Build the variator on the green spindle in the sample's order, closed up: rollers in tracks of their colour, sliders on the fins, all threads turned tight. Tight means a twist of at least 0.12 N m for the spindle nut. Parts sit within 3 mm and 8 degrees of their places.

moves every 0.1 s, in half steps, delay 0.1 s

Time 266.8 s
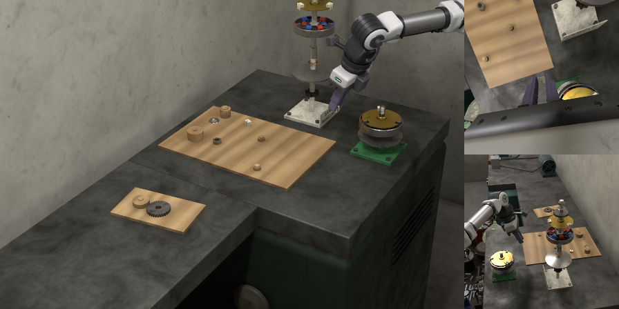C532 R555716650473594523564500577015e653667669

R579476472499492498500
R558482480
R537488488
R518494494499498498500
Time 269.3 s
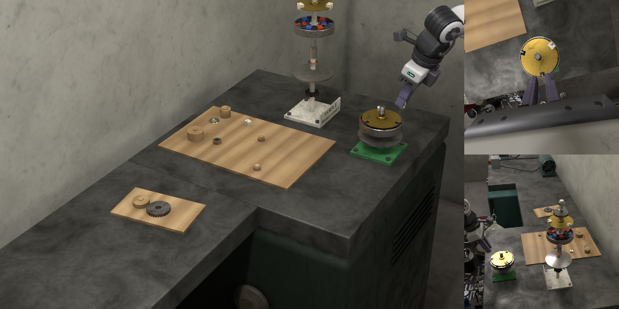C532 R591711644472594520560500580015e691666665

R500534500
R500522500
R500510500
hold
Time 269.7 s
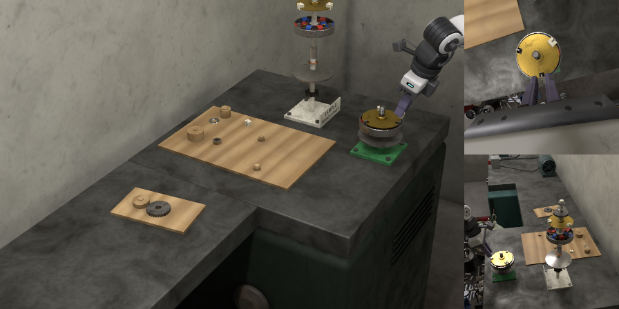C532 R591718644472594520560500580015e691669665

hold
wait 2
R497502502
R493506504
R491508505499502498500
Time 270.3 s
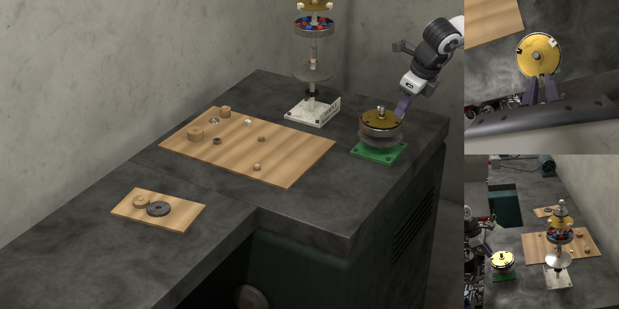C532 R591718644472594520560500580015e691669665

R490506503
R492506502
R497508502
R500510500
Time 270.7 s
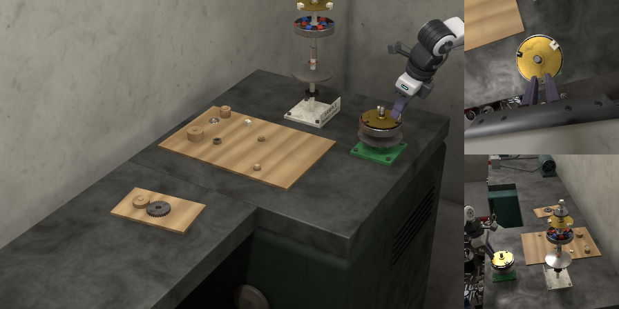C532 R589720645473594520560500580015e689670666

R502508499
R503506498
R503506498
R502508499
